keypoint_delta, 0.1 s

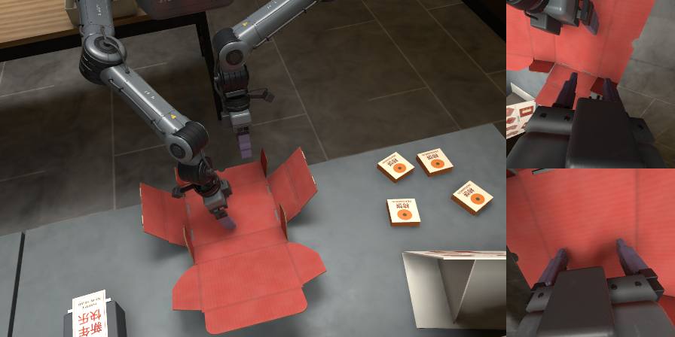R -151 993 657, 24 97 5, 22 0 -97, 93. L -91 873 775, 6 94 -34, -21 35 91, 48. Base. Camera 1861, -6 78 63, 100 8 0

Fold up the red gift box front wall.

R499510502500500505502499496 L483530538500499492500494494
